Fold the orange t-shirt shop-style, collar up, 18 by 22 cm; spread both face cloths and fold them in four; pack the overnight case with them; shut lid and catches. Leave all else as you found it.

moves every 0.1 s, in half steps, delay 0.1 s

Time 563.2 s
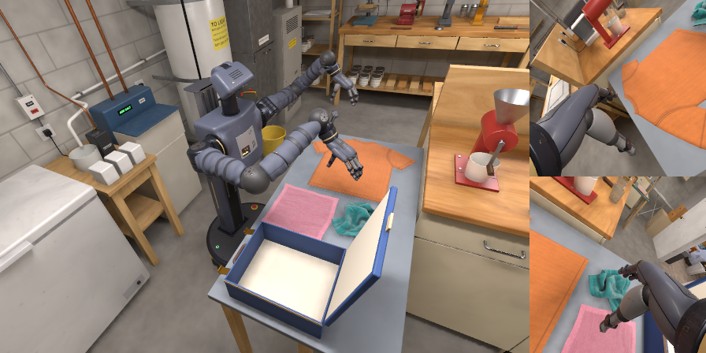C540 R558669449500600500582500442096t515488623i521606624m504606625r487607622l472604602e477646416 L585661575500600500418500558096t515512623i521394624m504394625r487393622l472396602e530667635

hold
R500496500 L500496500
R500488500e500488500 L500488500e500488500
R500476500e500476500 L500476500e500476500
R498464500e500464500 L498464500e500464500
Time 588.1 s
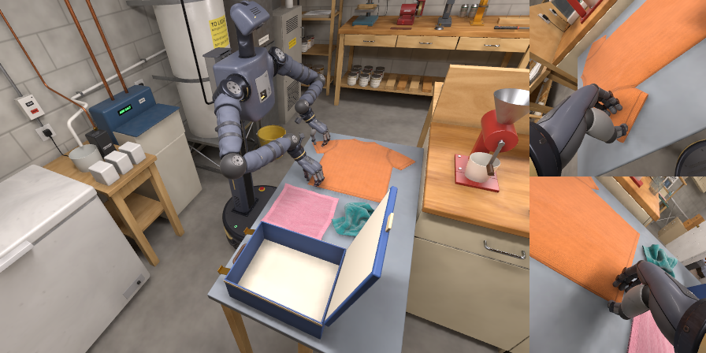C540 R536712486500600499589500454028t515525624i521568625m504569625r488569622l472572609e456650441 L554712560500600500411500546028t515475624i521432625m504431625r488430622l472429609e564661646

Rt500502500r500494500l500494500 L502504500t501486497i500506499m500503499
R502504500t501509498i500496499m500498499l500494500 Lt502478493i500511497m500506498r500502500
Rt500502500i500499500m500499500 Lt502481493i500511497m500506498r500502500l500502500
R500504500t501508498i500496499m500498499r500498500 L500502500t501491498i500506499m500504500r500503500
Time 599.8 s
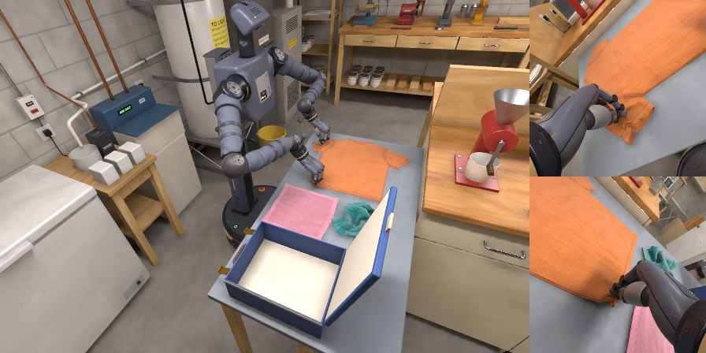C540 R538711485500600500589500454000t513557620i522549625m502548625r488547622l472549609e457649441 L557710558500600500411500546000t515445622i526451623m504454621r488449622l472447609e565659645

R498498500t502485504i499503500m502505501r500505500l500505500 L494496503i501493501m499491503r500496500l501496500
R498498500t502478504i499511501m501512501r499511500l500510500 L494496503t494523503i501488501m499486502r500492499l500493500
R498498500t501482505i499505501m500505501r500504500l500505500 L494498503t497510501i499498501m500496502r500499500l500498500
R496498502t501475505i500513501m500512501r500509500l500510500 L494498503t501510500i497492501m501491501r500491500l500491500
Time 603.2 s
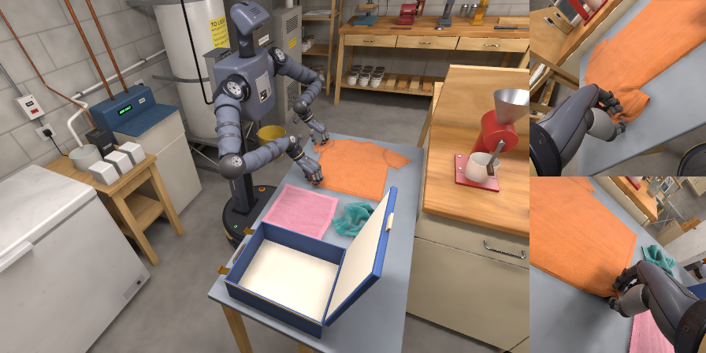C540 R535712486503600498589497454018t515532624i521563625m504565625r487562622l473564609e455651442 L554712561503600498411504546019t516467623i521434624m504433625r488436622l473434609e563661647

R502500500t500505499i500498500m500499500r500498500l500499500 L502500500
R502500500t500507498i500497499m500499500r500497500l500497500 Li500501500r500501500
L504500498t500499500m500501500l500501500
R502500498 Li500501500
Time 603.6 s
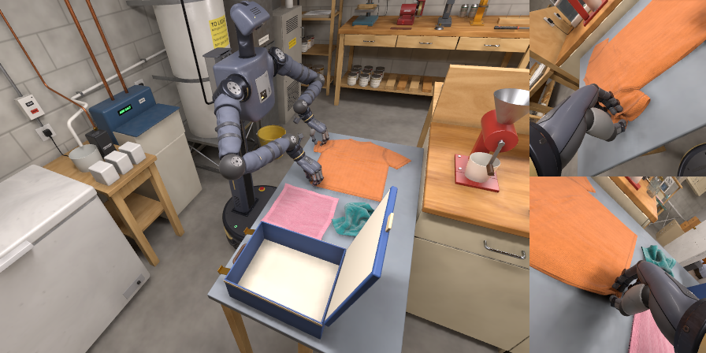C540 R536712486503600498589497454010t515537623i521561624m504564625r487560622l472562609e455651442 L554712561503600498411504546017t516466623i521435624m504434625r488437622l473435609e563661647

Ri500499500r500499500l500499500 L502500498t500499500r500501500
R502500498 L502500500t500499500i500501500l500501500
L502500500m500501500
R502500500m500499500 L504500500t500499500r500501500
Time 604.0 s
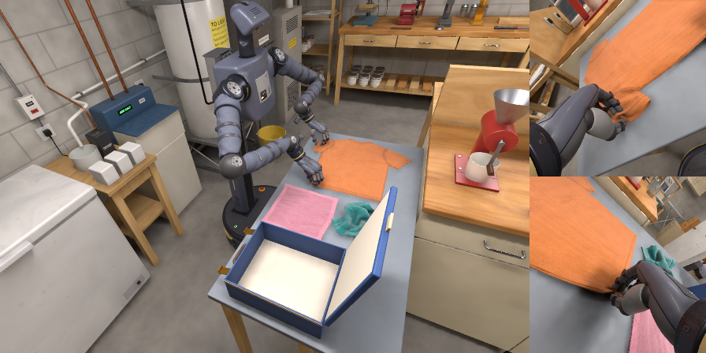C540 R536712486503600498589497454009t515538622i521560624m504564625r487559622l472561609e455651442 L554712560503600498411504546015t516466623i521436624m504435625r488438622l472436609e563661647

Li500501500l500501500
R502500500i500499500l500499500 Lt500499500
Rt500501500r500499500 Lm500501500r500501500
hold
Lt499499500
Rt500501500m500499500 Li500501500l500501500
Ri500499500
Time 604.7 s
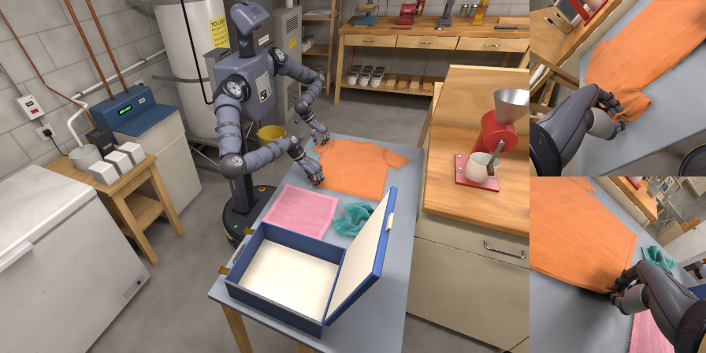C540 R536712486503600498589497454007t515539623i521559624m504562624r487558622l472560609e456651442 L555712560503600498411504546012t515464623i521438624m504436624r488439621l472438609e563661647

Rr500499500l500499500 Lt500499500r500501500
Rt500501500 Li500501500m500501500
hold
Ri500499500 Lt500499500l500501500
Rt500501500m500499500 Li500501500m500501500r500501500
Rr500499500 Lt500499500
Ri500499500l500499500
Rt500501500m500499500 Lt500499500i500501500m500501500l500501500
Lr500501500
Rr500499500l500499500 Lt500499500
Rt500502499i500498499m500499500 Lt500499500i500501500m500501500l500501500
Lr500501500
Ri500498500 Lt500499500
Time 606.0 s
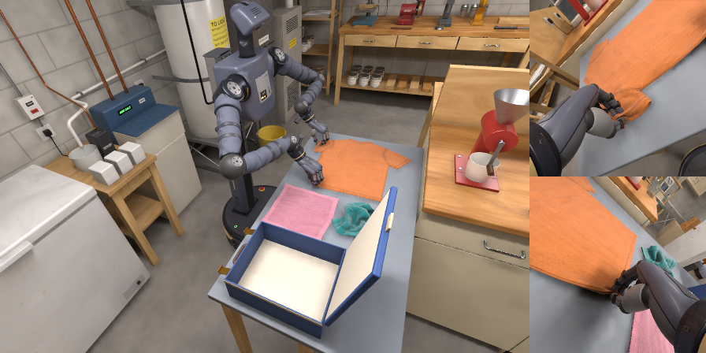C540 R536712486503600498589497454003t516540622i521557625m504560625r487555621l472557609e456651442 L555712560503600498411504546007t516461623i521440624m504439625r488443621l472441609e563661647

Lt500498500i500501500m500501500
Lr500501500l500501500
Li500501500
Rt500502500 Li500502500m500501500r500501500
Lt500499500m500502500r500501500l500501500
Rm500499500l500499500 Lt500498500
Ri500498499r500499500 Lr500501500l501501500
R500500500 Li500502500m500502500r500502500l501502500
R500496500t500502499m500499500 L500496498t500498499
R500492500 L502490498t500497499
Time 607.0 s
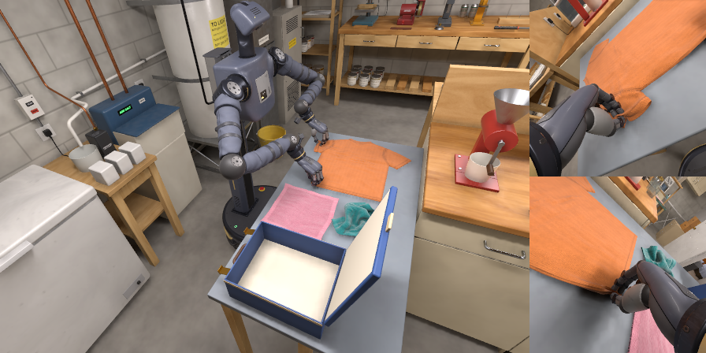C540 R536712486503600498589497454003t515541623i521557625m504560625r487555622l472557609e456651442 L555712560503600498411504546003t516460623i521442625m504441625r488445621l473443609e563661647

R502490500m500499500 L502486498i500502499m500502499r500501500l500501500
R502490500 L502484500
R502490500 L504484500m500501500
R502490498 L506484497e511488495
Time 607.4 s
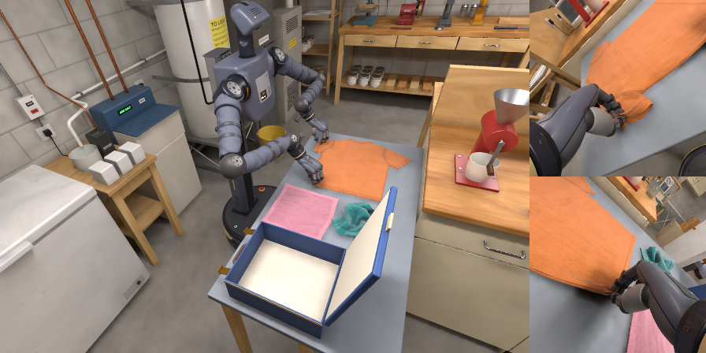C540 R537710486503600498589497454002t515541623i521557625m504559625r487554621l472556609e456650441 L555709560503600498411504546001t516459623i521443625m504443624r488446621l473444609e564660647

R504488498502500502500 L509480495502500502500
R506488497502500504500 L515476492503500506500
R507488495503500506500 L519474490503500508500
R509488495505500507500 L521472490503500508500
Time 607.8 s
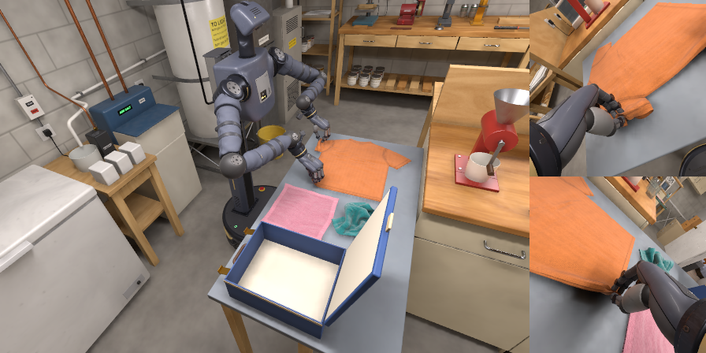C540 R537708485501600499589498454002t515541623i521557625m504559625r487554621l472556609e456649441 L557705559501600499411502546001t516459623i521443625m504443625r488446621l473445609e566657646

R509486495505500507500 L521470488505500507500
R510488497503500508500 L521470488505500507500
R509488495503500508500 L523472487505500507500
R509488495503500508500 L525474489503500506500
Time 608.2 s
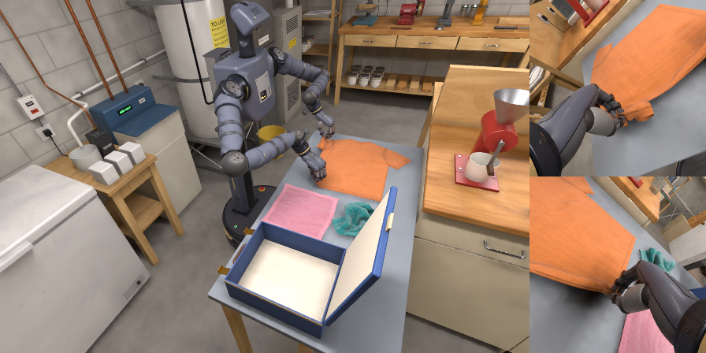C540 R539705484496600502589505454002t515541623i521557625m504559625r487554621l472556609e459647440 L561699557496600502411495546001t516459623i521443625m504443625r488446621l473445609e569654643

R511490495505500507500 L527478487503500508500
R513492494505500509500 L530480484505500509500
R513494492505500509500e518486498 L532484482505500509500
R515494492505500509500 L534486482505500509500
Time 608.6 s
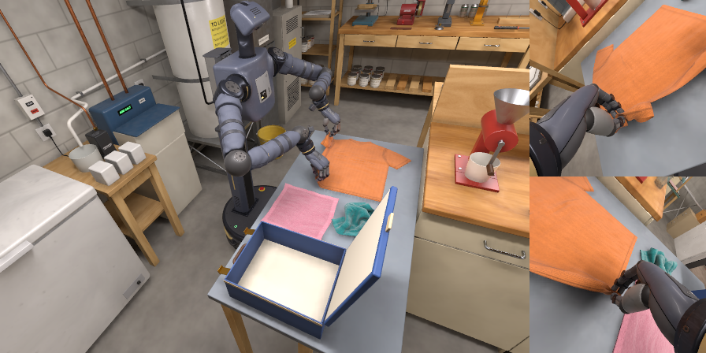C540 R541703483490599505588512454002t515541623i521557625m504559625r487554621l472556609e462646440 L567694554489599505412488546001t516459623i521443625m504443625r488446621l473445609e572650641

R515496492505500509500 L534486482505500509500
R515496492505500511500 L536486482505500509500
R515494492505500511500 L534488482505500511500
R515494492505500509500 L534486482505500509500
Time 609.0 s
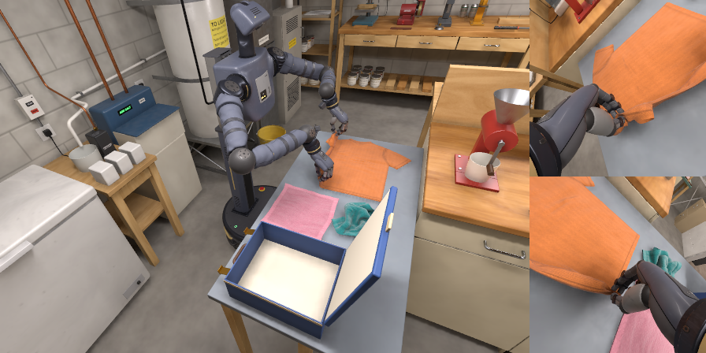C540 R544702482482598509587520455002t515541623i521557624m504559625r487554621l472556609e466644440 L574691550482598509413480545001t516459623i521443625m504443625r488446621l473445609e575648637

R509496495505500506500 L525490487503500506500e510484485
hold
hold
hold
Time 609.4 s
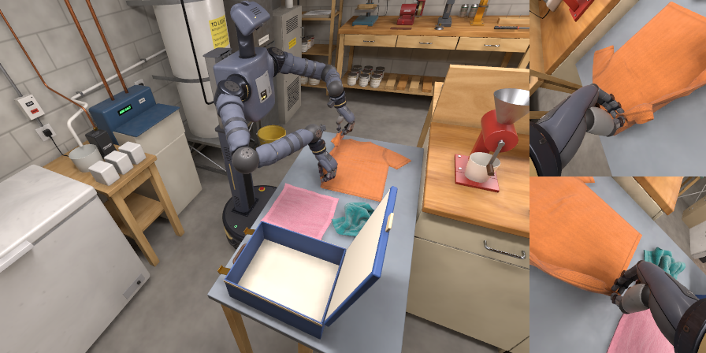C540 R546701481477597512586526456002t515541623i521557624m504559625r487554621l472556609e468643440 L579689547477597512414474545001t516459623i521443625m504443625r488446621l473445609e576645633

R500500500
hold
hold
hold
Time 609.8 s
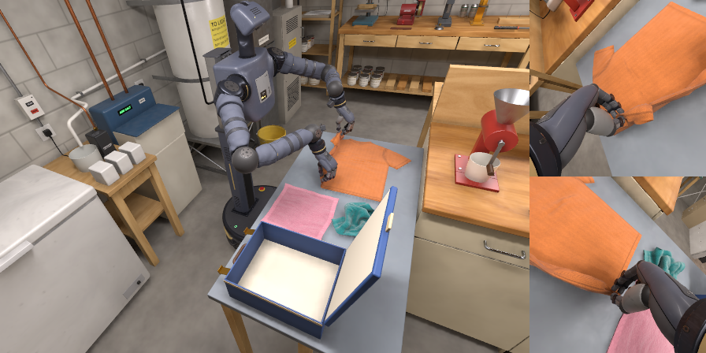C540 R546701481477597512586526456002t515541623i521557624m504559625r487554621l472556609e468643440 L579689548477597511414475545001t516459623i521443625m504443625r488446621l473445609e576645634

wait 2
R506502497501500506500 L513506494503500506500
R509504495503500510500 L527512487505500509500
R513504492505500509500 L532514484505500509500
R513506492505500507500 L530514484505500507500
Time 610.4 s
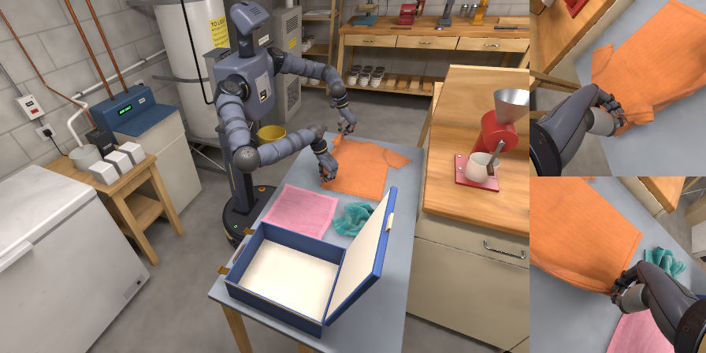C540 R547702480473595514585530456002t515541623i521557624m504559625r487554621l472556609e471643441 L582690546473595514415470544001t516459623i521443625m504443625r488446621l473445609e577645631

R513504494505500507500 L528512485505500507500
R513504494505500509500 L528514485505500509500
R513506494505500509500 L528516485503500510500
R511508493505500509500 L526518485503500510500i500502500
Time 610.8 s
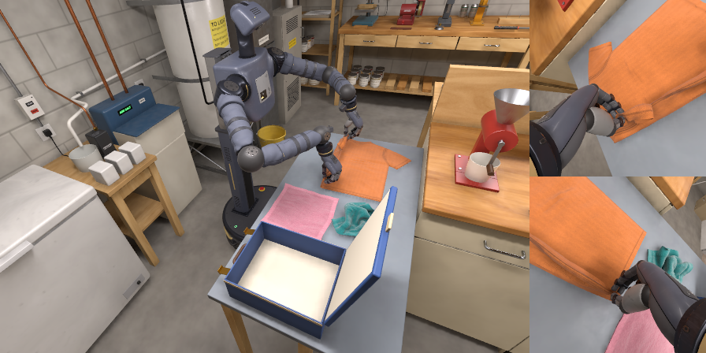C540 R550703479467593517582537458002t515541623i521557624m504559625r487554621l472556609e475644442 L588693543467593517418462543001t516459623i521443625m504443625r488446621l473445609e578646625

R509508493505500507500 L525520487505500507500
R509508495505500507500 L523522487505500507500
R509510495503500508500 L521526490505500507500t500497499i500503499m500501500r500501500l500501500
R509512495503500508500 L519528490503500508500
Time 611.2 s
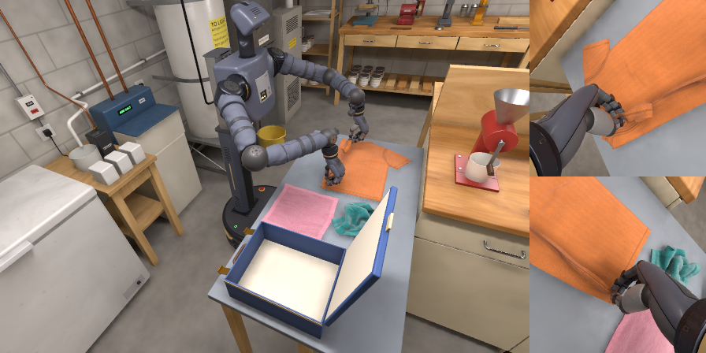C540 R552704478462590520580543459002t515541623i521557624m504559625r487554621l472556609e477644443 L593697540461590520420456541001t516459623i521443625m504443625r488446621l473445609e578646621

R508514497505500507500 L519530490503500508500
R508512497505500507500 L519530490505500507500
R507512495503500510500 L519530490505500507500
R507512495503500508500 L517528490503500506500
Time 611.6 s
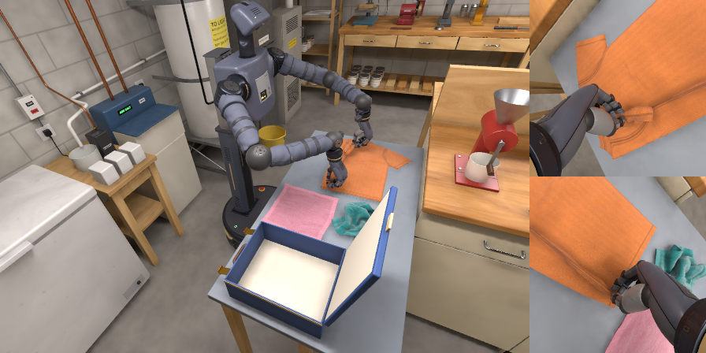C540 R553707477456587523577549460002t515541623i521557624m504559625r487554621l472556609e480645445 L597704538456587523423450540000t516459623i521443625m504444625r488447621l473445609e577648615

R504508498502500504500 L511518495502500504500
hold
hold
hold
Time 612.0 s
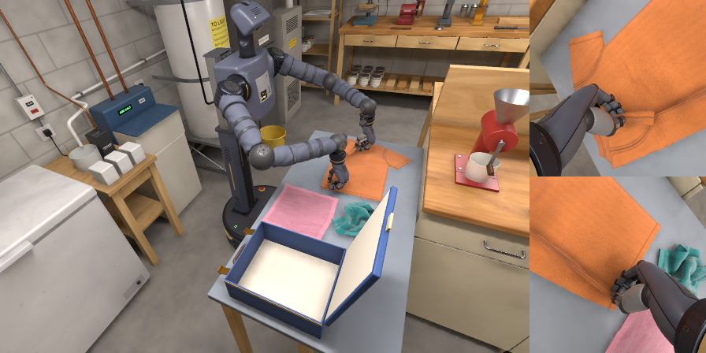C540 R554708477453585524576553461002t515541623i521557624m504559625r487554621l472556609e482646446 L600707537453585525425447539000t516459623i521443625m504444625r488447621l473445609e576649611

hold
hold
hold
hold
